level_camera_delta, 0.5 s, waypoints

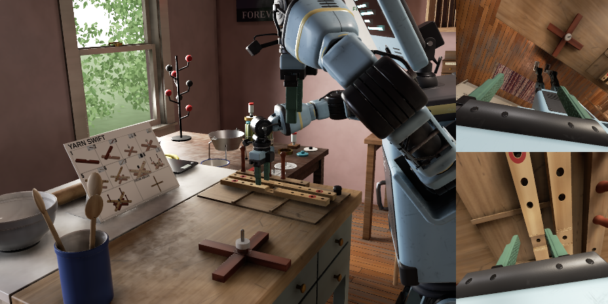R 116 576 1644, 1 100 0, 58 -1 82, 52. L 134 180 938, 0 100 0, 24 0 97, 110. Base. Camera 645, -1 27 96, 100 3 0

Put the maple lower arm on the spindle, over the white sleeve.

R505511512500500500500 L500500500 B500500500
